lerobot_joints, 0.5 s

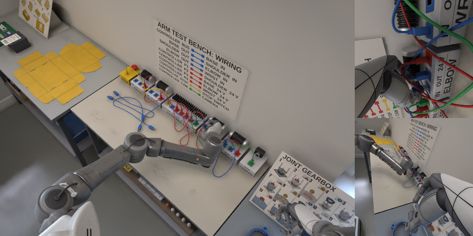R joints 45 68 -5 106 110 -93 7, 562 -331 1121, -25 23 -94, 68 74 0, 10, tips 17 32 122, 18 70 124, 6 47 80, -11 43 71. L joints 70 22 -79 59 13 -83 36, 845 195 886, 14 83 -53, -99 17 0, 3, tips 17 -38 134, 17 -65 134, 7 -49 68, -11 -47 60. Torso joints 673. Base. Camera 129 -274 2058, 45 41 -79, 68 -73 0
{"right_j1.pos": 45.5, "right_j2.pos": 68.4, "right_j3.pos": -4.8, "right_j4.pos": 106.4, "right_j5.pos": 110.0, "right_j6.pos": -93.2, "right_j7.pos": 6.6, "right_grip.pos": 10, "right_thumb_x.pos": 16.6, "right_thumb_y.pos": 31.9, "right_thumb_z.pos": 122.1, "right_index_x.pos": 18.1, "right_index_y.pos": 69.9, "right_index_z.pos": 123.9, "right_middle_x.pos": 6.4, "right_middle_y.pos": 46.9, "right_middle_z.pos": 80.3, "right_ring_x.pos": -10.7, "right_ring_y.pos": 43.4, "right_ring_z.pos": 71.3, "left_j1.pos": 69.9, "left_j2.pos": 22.2, "left_j3.pos": -79.4, "left_j4.pos": 59.3, "left_j5.pos": 13.4, "left_j6.pos": -82.8, "left_j7.pos": 35.9, "left_grip.pos": 3, "left_thumb_x.pos": 16.5, "left_thumb_y.pos": -38.0, "left_thumb_z.pos": 133.9, "left_index_x.pos": 16.9, "left_index_y.pos": -65.1, "left_index_z.pos": 134.4, "left_middle_x.pos": 7.4, "left_middle_y.pos": -49.3, "left_middle_z.pos": 67.6, "left_ring_x.pos": -10.8, "left_ring_y.pos": -46.6, "left_ring_z.pos": 60.2, "t1.pos": 673.2, "forward.pos": 0.0, "left.pos": 0.0, "turn_left.pos": 0.0}

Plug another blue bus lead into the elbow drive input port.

{"right_j1.pos": 45.6, "right_j2.pos": 68.3, "right_j3.pos": -4.9, "right_j4.pos": 106.3, "right_j5.pos": 110.0, "right_j6.pos": -93.3, "right_j7.pos": 6.5, "right_grip.pos": 10, "right_thumb_x.pos": 16.8, "right_thumb_y.pos": 32.1, "right_thumb_z.pos": 121.9, "right_index_x.pos": 18.0, "right_index_y.pos": 69.2, "right_index_z.pos": 123.8, "right_middle_x.pos": 6.3, "right_middle_y.pos": 47.2, "right_middle_z.pos": 80.7, "right_ring_x.pos": -10.7, "right_ring_y.pos": 43.4, "right_ring_z.pos": 71.3, "left_j1.pos": 69.5, "left_j2.pos": 21.6, "left_j3.pos": -79.7, "left_j4.pos": 58.1, "left_j5.pos": 13.1, "left_j6.pos": -82.0, "left_j7.pos": 36.2, "left_grip.pos": 0, "left_thumb_x.pos": 18.5, "left_thumb_y.pos": -58.1, "left_thumb_z.pos": 125.7, "left_index_x.pos": 20.4, "left_index_y.pos": -46.1, "left_index_z.pos": 127.3, "left_middle_x.pos": 7.3, "left_middle_y.pos": -49.1, "left_middle_z.pos": 66.8, "left_ring_x.pos": -10.8, "left_ring_y.pos": -46.5, "left_ring_z.pos": 60.3, "t1.pos": 673.1, "forward.pos": -0.2, "left.pos": 0.0, "turn_left.pos": 0.0}
